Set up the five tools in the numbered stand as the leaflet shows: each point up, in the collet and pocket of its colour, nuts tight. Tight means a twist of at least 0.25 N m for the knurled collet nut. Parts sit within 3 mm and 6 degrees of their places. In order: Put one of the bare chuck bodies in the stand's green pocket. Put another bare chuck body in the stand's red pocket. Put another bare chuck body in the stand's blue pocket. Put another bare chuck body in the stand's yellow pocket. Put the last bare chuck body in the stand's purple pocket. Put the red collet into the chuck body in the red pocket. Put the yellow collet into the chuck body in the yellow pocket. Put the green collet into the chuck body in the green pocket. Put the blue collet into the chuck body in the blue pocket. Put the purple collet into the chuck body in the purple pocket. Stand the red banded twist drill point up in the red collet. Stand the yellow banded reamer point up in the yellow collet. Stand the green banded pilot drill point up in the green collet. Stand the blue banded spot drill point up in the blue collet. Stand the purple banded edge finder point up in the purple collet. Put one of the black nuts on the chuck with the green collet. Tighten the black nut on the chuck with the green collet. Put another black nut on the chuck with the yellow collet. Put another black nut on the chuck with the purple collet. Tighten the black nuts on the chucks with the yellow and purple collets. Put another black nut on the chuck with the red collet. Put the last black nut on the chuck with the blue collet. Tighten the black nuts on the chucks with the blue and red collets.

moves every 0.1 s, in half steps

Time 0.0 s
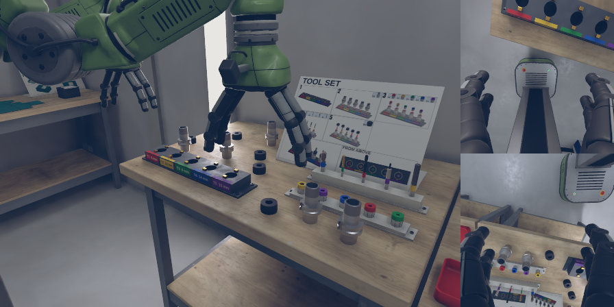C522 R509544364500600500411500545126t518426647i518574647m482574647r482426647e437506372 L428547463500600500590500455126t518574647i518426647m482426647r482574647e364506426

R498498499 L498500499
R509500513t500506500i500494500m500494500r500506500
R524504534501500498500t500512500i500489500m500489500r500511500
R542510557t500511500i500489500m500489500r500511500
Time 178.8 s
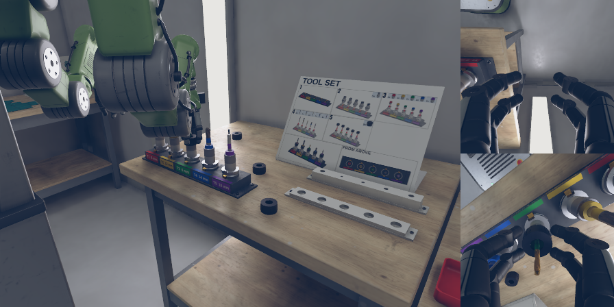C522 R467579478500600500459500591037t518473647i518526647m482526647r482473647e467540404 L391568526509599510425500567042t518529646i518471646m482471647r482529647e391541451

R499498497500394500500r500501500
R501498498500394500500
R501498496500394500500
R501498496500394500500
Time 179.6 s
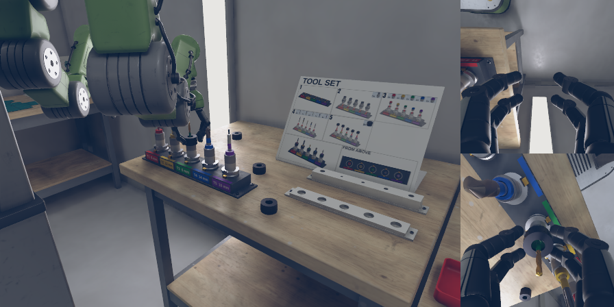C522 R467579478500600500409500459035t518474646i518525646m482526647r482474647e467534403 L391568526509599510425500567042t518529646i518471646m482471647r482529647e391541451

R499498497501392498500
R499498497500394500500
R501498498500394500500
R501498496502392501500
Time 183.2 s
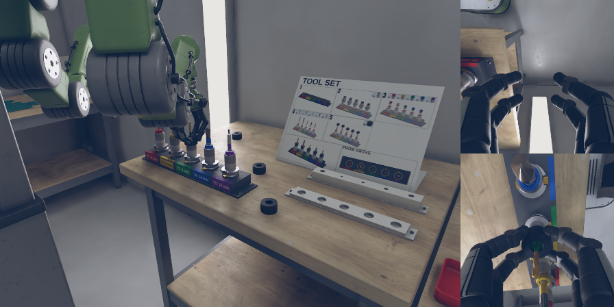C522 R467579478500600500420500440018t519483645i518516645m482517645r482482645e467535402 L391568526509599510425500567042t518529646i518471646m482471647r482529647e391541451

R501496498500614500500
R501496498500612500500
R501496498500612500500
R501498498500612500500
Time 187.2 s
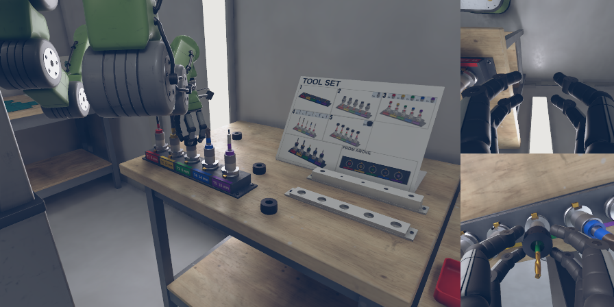C522 R467579478500600500566499425035t518475647i518526646m482525647r482475647e467528402 L391568526509599510425500567042t518529646i518471646m482471647r482529647e391541451

R501498496502394501500
R499498496502394501500
R501498498500392500500
R501500498500392500500t500503500i500498500m500497500r500503500
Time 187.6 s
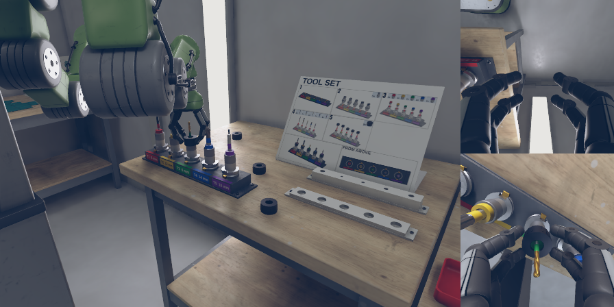C522 R467579478500600500600500494035t518475647i518526646m482525647r482475647e467525401 L391568526509599510425500567042t518529646i518471646m482471647r482529647e391541451

R501498498500392500500t500509500i500492500m500491500r500509500
R501498496500400500500t500511500i500489500m500488500r500512500
R499498497500436500500t500505500i500490500m500495500r500506500
Rt500498499i500495500m500500499r500500499
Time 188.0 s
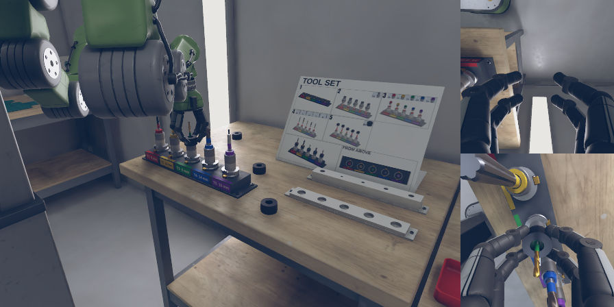C522 R467579478500600500582500557020t519482647i518518647m482519648r482481648e467522401 L391568526509599510425500567042t518529646i518471646m482471647r482529647e391541451

Rt500507497i500492497m500489496r500511496
Rt500515495i500484493m500480492r500521492
R501498498500508500500t500520493i500477489m500473489r500528488
R501498498500544500500t499518492
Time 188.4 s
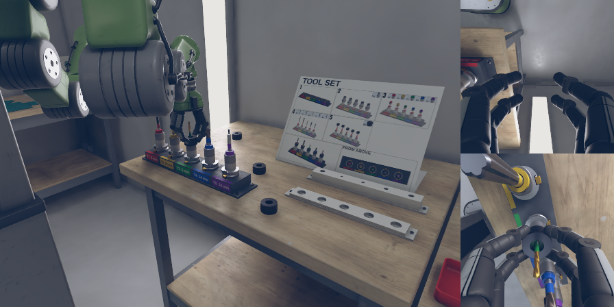C522 R467579478500600500583500556017t519484646i518517646m482517646r482483647e467522401 L391568526509599510425500567042t518529646i518471646m482471647r482529647e391541451

R501498498502584501500i500477489
R501498498502604501500m500475488
R501498498500608500500
R501498498500606500500
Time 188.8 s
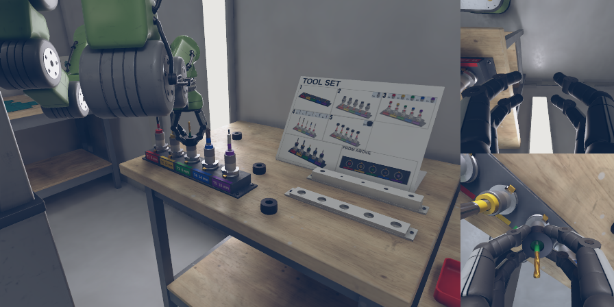C522 R467579478500600500600500492016t519484646i518516646m482517646r482483647e467525401 L391568526509599510425500567042t518529646i518471646m482471647r482529647e391541451

R501498498500608500500
R501498498500608500500
R501498498500608500500
R501498498500608500500
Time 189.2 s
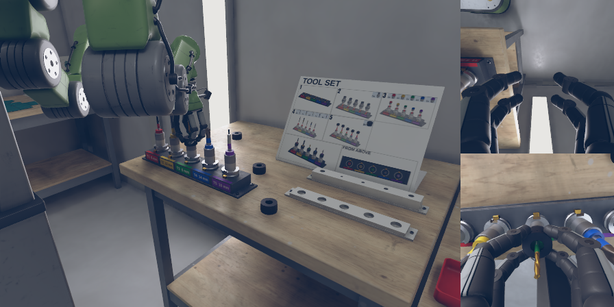C522 R467579478500600500564500423016t519484646i518516646m482517646r482483647e467529402 L391568526509599510425500567042t518529646i518471646m482471647r482529647e391541451

R501498498500608500500
R501498498501606498500
R501498498501606498500
R501498498500608500500
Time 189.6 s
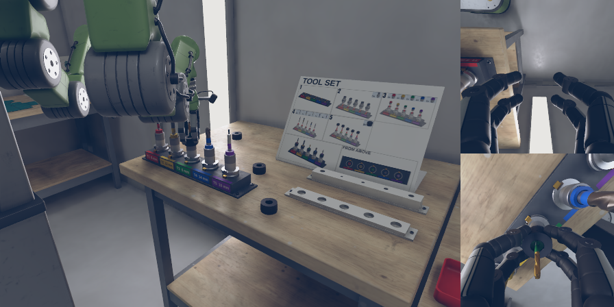C522 R467579478500600500491500400016t519484646i518517646m482517646r482483647e467533402 L391568526509599510425500567042t518529646i518471646m482471647r482529647e391541451

R501498498500608500500
R501498498500608500500
R501498498500608500500
R501498498500608500500
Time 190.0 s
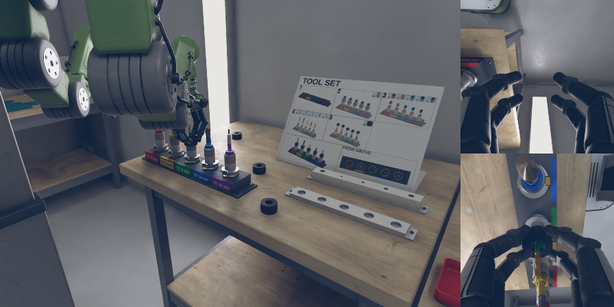C522 R467580478500600500423500436016t519485646i518517646m482517646r482483647e467536403 L391568526509599510425500567042t518529646i518471646m482471647r482529647e391541451

R501498498500606500500
R501498498500608500500
R501498498500608500500
R501498498500608500500
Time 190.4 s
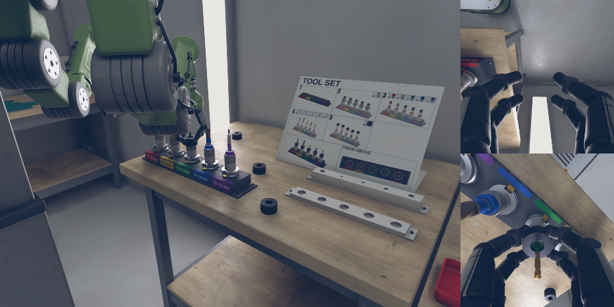C522 R467580478500600500400500510016t519485646i518517646m482517646r482483647e467539404 L391568526509599510425500567042t518529646i518471646m482471647r482529647e391541451

R501498498500608500500
R501498498500608500500
R501498498500608500500
R501498498500606500500
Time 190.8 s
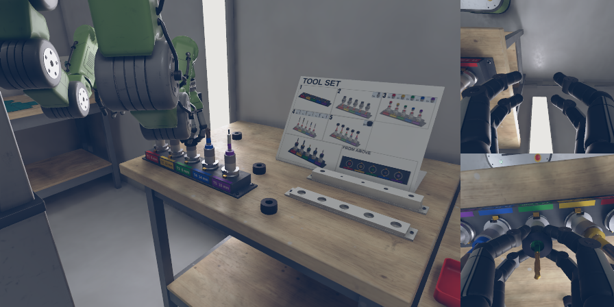C522 R467580478500600500437500577016t519484646i518517646m482517646r482483647e467542405 L391568526509599510425500567042t518529646i518471646m482471647r482529647e391541451

R501498498500608500500
R501498498500608500500
R503498499500608500500
R503498499502608501500
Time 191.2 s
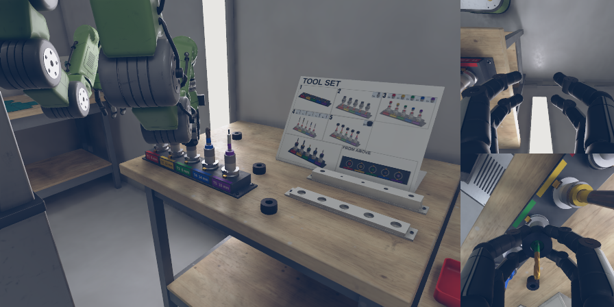C522 R467580478500600500511500599016t519484646i518516646m482517646r482483647e467545406 L391568526509599510425500567042t518529646i518471646m482471647r482529647e391541451

R501498498502600501500t499512495i501482492m501481492r501519492
R501496498500562500500t500504499i500494498m500493498r500507498
R501496498500524500500t500499500i500501500m500501500r500499500
Ri500501500m500501500
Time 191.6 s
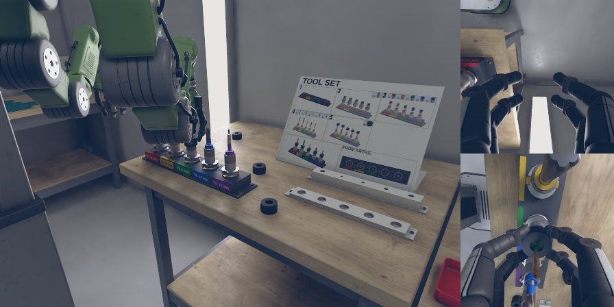C522 R467580478500600500555500583019t520482647i518517646m482518647r482481647e467545406 L391568526509599510425500567042t518529646i518471646m482471647r482529647e391541451

R501498496500492500500t500499500i500502500m500502500r500499500
R501500496500456500500t500499500i500502500m500502500r500499500
R501500498500416500500t499495500i500506500m500506500r500495500
R501500496500396500500t499492500i500507500m500507500r500494499
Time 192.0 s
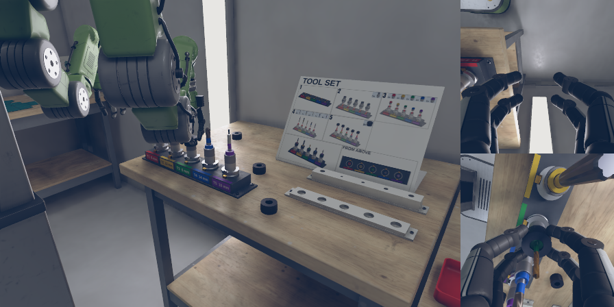C522 R467580478500600500528500596025t520480647i518521647m482521647r482478647e467544406 L391568526509599510425500567042t518529646i518471646m482471647r482529647e391541451

R501498496500392500500t499492499r500494499
R501498496500392500500t499497500i500502500m500502500r500498500
R499498497500392500500
R499500497500392500500t500502500r500501500
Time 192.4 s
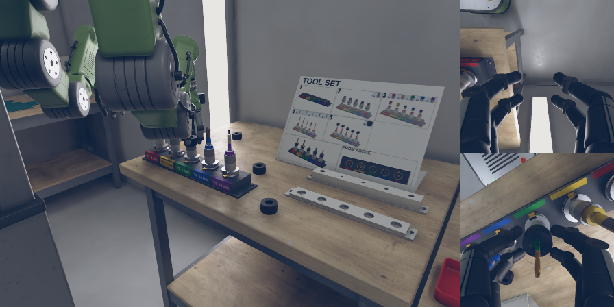C522 R467579478500600500451500587037t518473647i518526647m482526647r482474647e467541405 L391568526509599510425500567042t518529646i518471646m482471647r482529647e391541451

R499500497500394500500
R501498498500394500500
R501498496500392500500
R501498496502392501500
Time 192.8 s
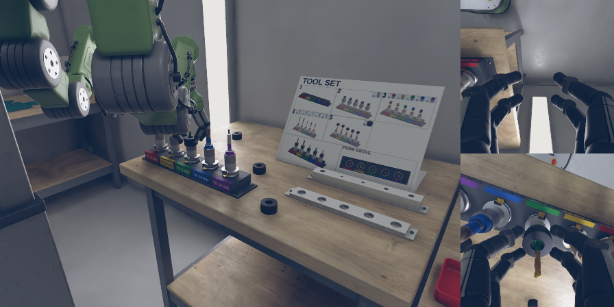C522 R467579478500600500404500527035t518475646i518526647m482526647r482474647e467539404 L391568526509599510425500567042t518529646i518471646m482471647r482529647e391541451

R501500496500394500500
R499498497500394500500
R499498497500392500500
R501498498500392500500
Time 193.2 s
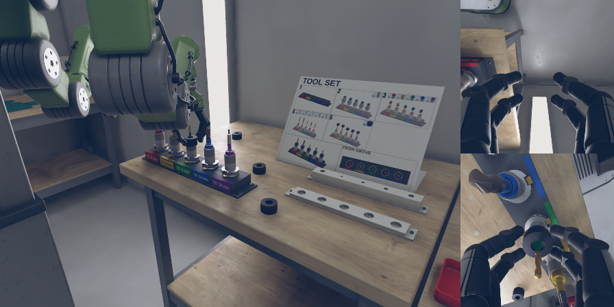C522 R467579478500600500413500451035t518475646i518526647m482526647r482474647e467536403 L391568526509599510425500567042t518529646i518471646m482471647r482529647e391541451

R501500498500394500500
R501500498502394501500
R499498497502392501500
R499498496500392500500
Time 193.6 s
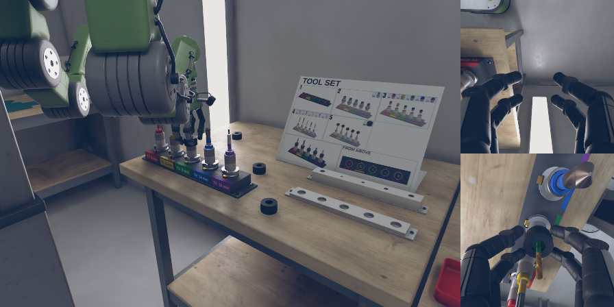C522 R467580478500600500473500404035t518475646i518526647m482526647r482474647e467533402 L391568526509599510425500567042t518529646i518471646m482471647r482529647e391541451

R499498496500394500500
R501498498502394501500
R501498498502392501500
R501498498501392498500
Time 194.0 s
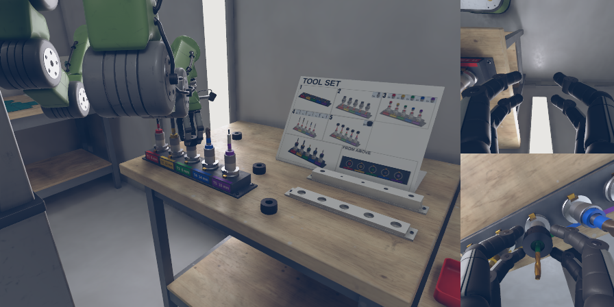C522 R467580478500600500549500413035t518475646i518526647m482526647r482474647e467529402 L391568526509599510425500567042t518529646i518471646m482471647r482529647e391541451

R501498496501392498500
R501500496500394500500
R501498498500394500500
R501498498502392501500
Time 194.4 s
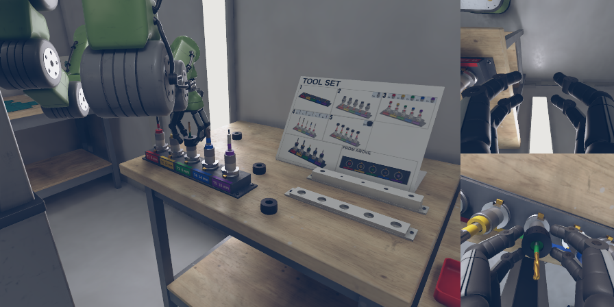C522 R467580478500600500596499473035t518475646i518526647m482526647r482474647e467526401 L391568526509599510425500567042t518529646i518471646m482471647r482529647e391541451

R499498497502392501500t500502500i500497500m500497500r500503500
R499500496500392500500t500508500i500492500m500491500r500509500
R501498496500400500500t500512500i500488500m500488500r500512500
R501498498500436500500t500502500i500496499m500495499r500504499
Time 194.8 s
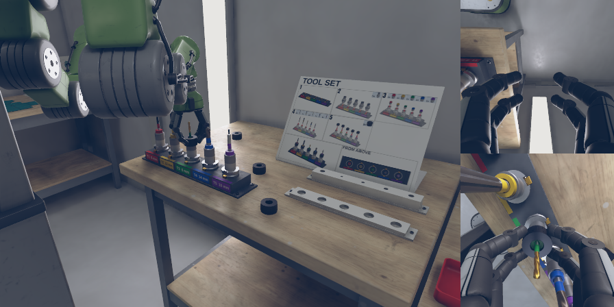C522 R467580478500600500588500548023t519481647i518520647m482519647r482481647e467523400 L391568526509599510425500567042t518529646i518471646m482471647r482529647e391541451

Rt500506497i500489495m500489495r500511495
Rt500512494i500482491m500482491r500520491
Rt500511495i500485494m500485493r500517493
Rr500516494
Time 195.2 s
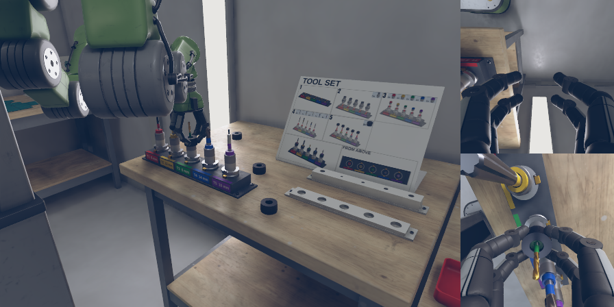C522 R467580478500600500582500557019t519483645i518517645m482517645r482482646e467522401 L391568526509599510425500567042t518529646i518471646m482471647r482529647e391541451

Rt499509497m500487495
R501496498500524500500
R501496498500564500500m500486495
R501496498500596500500
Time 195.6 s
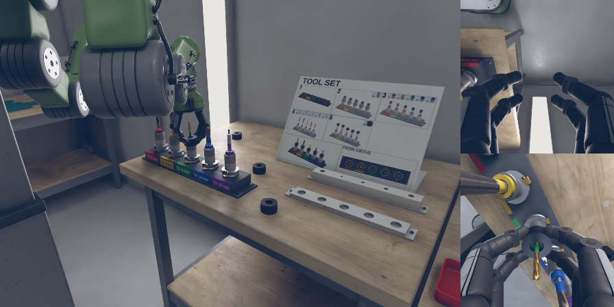C522 R467580478500600500596500530019t519482646i518517645m482517646r482482646e467523401 L391568526509599510425500567042t518529646i518471646m482471647r482529647e391541451

R501496498500606500500t500510496i500486495m500485494r500517493
R501496498500608500500t500512495i500484494m500482493r500519492
R501496498500608500500t500514494i500481492m500480491r500521491
R501496498501608498500t499514494i500480492m500479491r500522490
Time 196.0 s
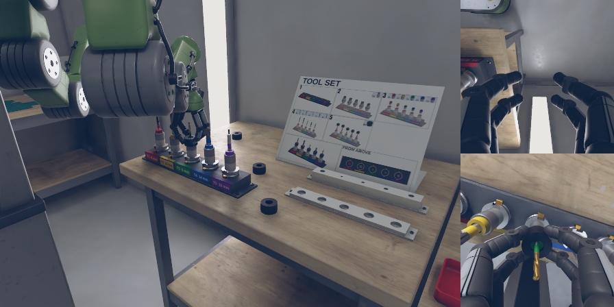C522 R467580478500600499588500453018t519483645i518517645m482517646r482482646e467527401 L391568526509599510425500567042t518529646i518471646m482471647r482529647e391541451

R501496498501608498500
R499496497502606501500
R501496498502606501500
R501496498500608500500
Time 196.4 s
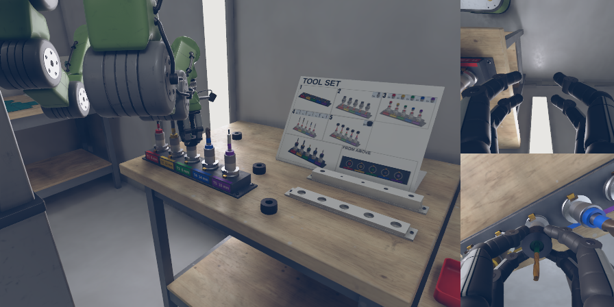C522 R467580478500600500530500404018t519483645i518517645m482517646r482483645e467531401 L391568526509599510425500567042t518529646i518471646m482471647r482529647e391541451

R501496498500608500500
R501498498500608500500
R501496498500608500500
R501496498500608500500
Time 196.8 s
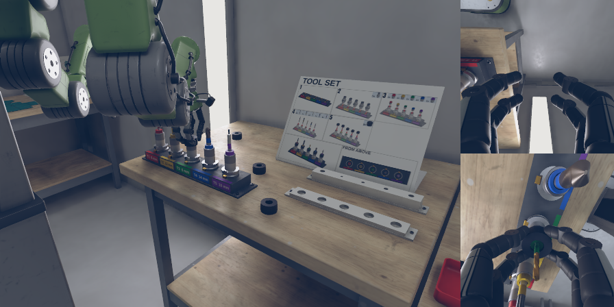C522 R467580478500600500453500412018t519483645i518517645m482517646r482483646e467534402 L391568526509599510425500567042t518529646i518471646m482471647r482529647e391541451

R501496498500606500500
R501496498500608500500
R501496498500608500500
R501496498500608500500
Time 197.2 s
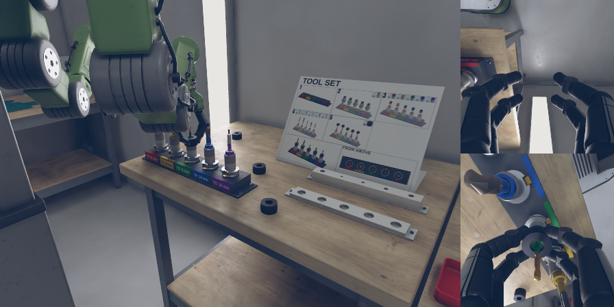C522 R467580478500600500404500471018t519483645i518517645m482517646r482483645e467538403 L391568526509599510425500567042t518529646i518471646m482471647r482529647e391541451

R501498498500606500500
R501496498500606500500
R501496496500608500500
R501496498500608500500
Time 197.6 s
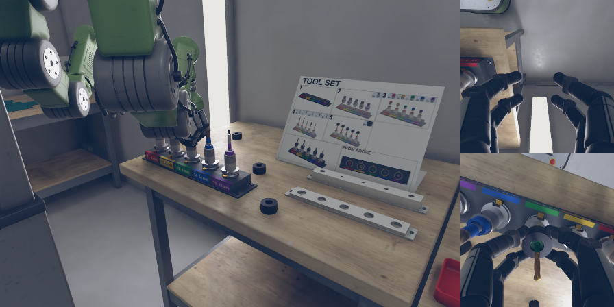C522 R467580478500600500412500548018t519483645i518517645m482517646r482483645e467541404 L391568526509599510425500567042t518529646i518471646m482471647r482529647e391541451

R501496498500608500500
R501496498500606500500
R501496496500606500500
R501496496500608500500
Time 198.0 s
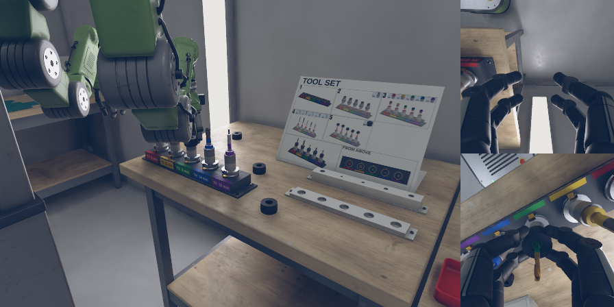C522 R467580478500600500471500596018t519483645i518517645m482517646r482483645e467544405 L391568526509599510425500567042t518529646i518471646m482471647r482529647e391541451

R501496498500608500500
R501496498500608500500
R501496498500606500500
R501496498500582500500t500507497i500490496m500489496r500511496
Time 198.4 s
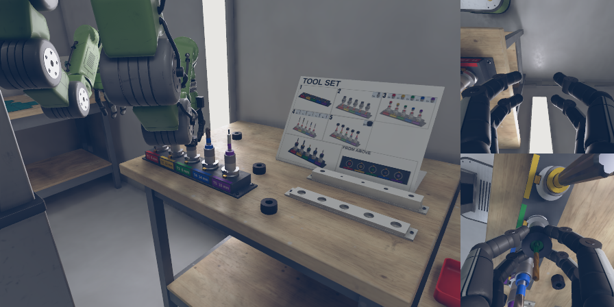C522 R467580478500600500546500589018t519483645i518517645m482517646r482483646e467545406 L391568526509599510425500567042t518529646i518471646m482471647r482529647e391541451

R501494498500542500500t500501500i500499500m500499500r500501500
Rt500499500i500501500m500501500r500499500
R501498498t500499500i500501500m500502500r500499500
R499498496501476498500t500499499i500502499r500499499
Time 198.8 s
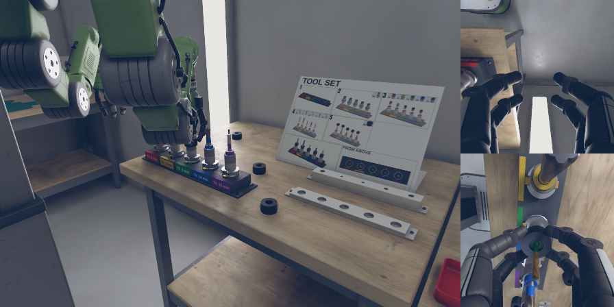C522 R467580478500600500554500584023t519480646i518518646m482519646r482480646e467545406 L391568526509599510425500567042t518529646i518471646m482471647r482529647e391541451

R499498496501434498500t500498500i500503500m500503500r500498500
R501500496500402500500t500496500i500504500m500504500r500497500
R501500496499390502500t499496500m500504500r500497500
R501500498500390500500t500499500m500502500r500499500
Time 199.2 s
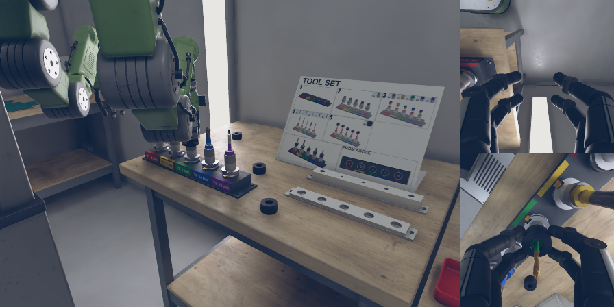C522 R467580478500600500486500599031t519476646i518522646m482523646r482477646e467543405 L391568526509599510425500567042t518529646i518471646m482471647r482529647e391541451

R499500497500390500500t500499500i500502500m500502500r500499500
R499500497500390500500m500502500r500499500
R499498496500388500500i500502500
R501498496500390500500t500499501i500502501
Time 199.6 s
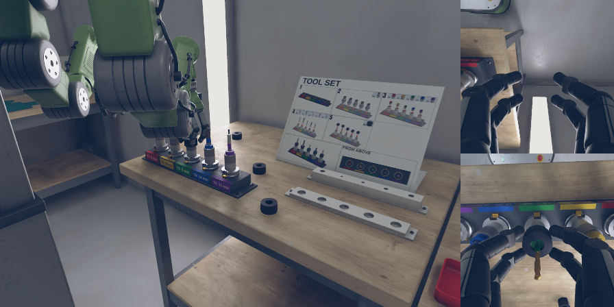C522 R467580478500600500419500558033t519476646i518524646m482525646r482476646e467541404 L391568526509599510425500567042t518529646i518471646m482471647r482529647e391541451

R501498498500390500500r500499501
R501500498500390500500m500501500r500499500
R499498497502390501500r500499500
R499498496502390501500
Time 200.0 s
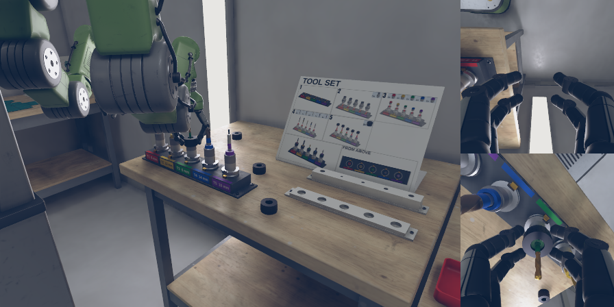C522 R467580478500600500402500482035t519475647i518526647m482525646r482475646e467538404 L391568526509599510425500567042t518529646i518471646m482471647r482529647e391541451

R501498496501390498500
R501500496501390498500
R499498497500390500500
R499498497500390500500
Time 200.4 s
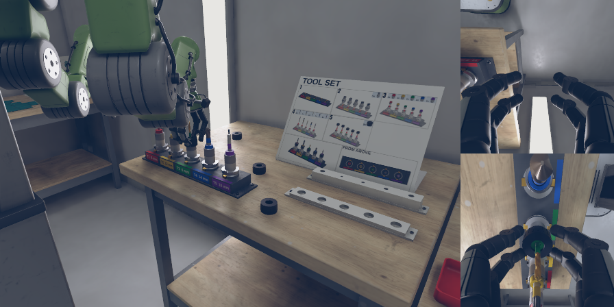C522 R467580478500600500445500416035t519475647i518526647m482526646r482475646e467535403 L391568526509599510425500567042t518529646i518471646m482471647r482529647e391541451

R501498498500390500500
R501500496500390500500
R501500496502390501500
R501498498502390501500
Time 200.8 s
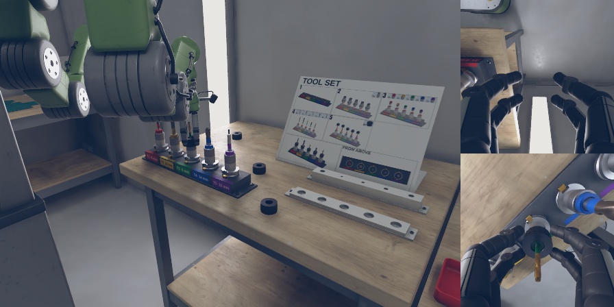C522 R467580478500600500522500403035t519475647i518526647m482526646r482475646e467532402 L391568526509599510425500567042t518529646i518471646m482471647r482529647e391541451

R499498497500390500500
R499498497500390500500
R501498498500390500500
R501498496500390500500
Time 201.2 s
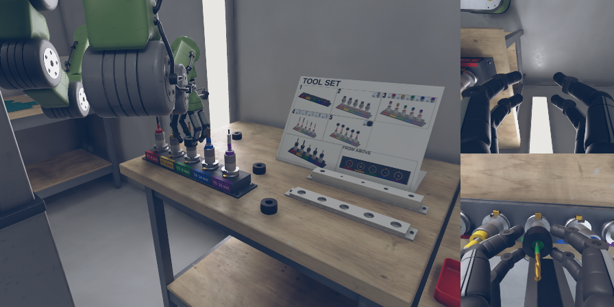C522 R467580478500600499586500449035t519475647i518526647m482526646r482474646e467528402 L391568526509599510425500567042t518529646i518471646m482471647r482529647e391541451

R501498496502390501500
R501500496502390501500t500506500i500494500m500495500r500505500
R501498498500390500500t500511500i500488500m500489500r500511500
R499498497500414500500t500511500i500488500m500489500r500512500
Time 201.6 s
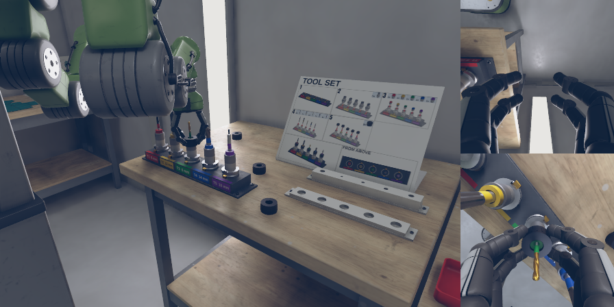C522 R467580478500600500597500525022t519482647i518519647m482520647r482479647e467525401 L391568526509599510425500567042t518529646i518471646m482471647r482529647e391541451

R501498498500456500500t499499500i500494500m500495500r500501500
R501500496t499504498i500494497m500495498r500507497
Rt499511495i500485493m500485494r500517493
Rt500519492i500478489m500478490r500526489
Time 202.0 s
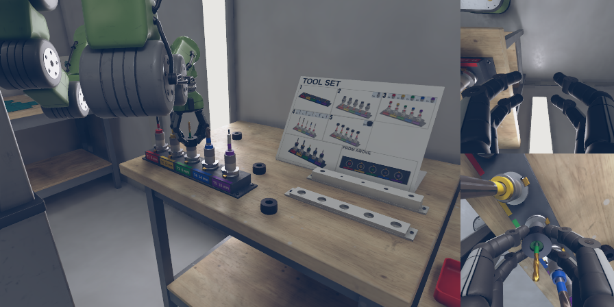C522 R467580478500600499593500536018t519483647i518516646m482518646r482480647e467524401 L391568526509599510425500567042t518529646i518471646m482471647r482529647e391541451

R501498496502524501500t500519492i500475488m500475489r500527488
R501498496502564501500
R501498496500594500500m500475489
R501498498500604500500
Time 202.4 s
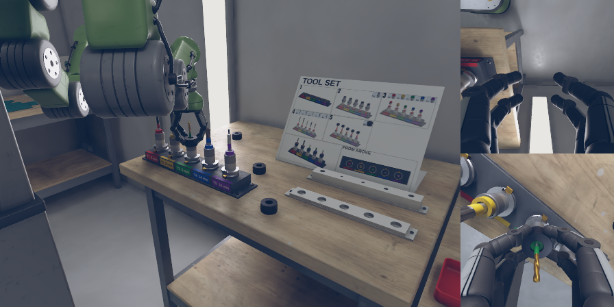C522 R467580478500600500599500487014t520485646i518516646m482518646r482481646e467526401 L391568526509599510425500567042t518529646i518471646m482471647r482529647e391541451

R499498497500604500500
R499496497500604500500
R499496497500604500500
R499496497500606500500
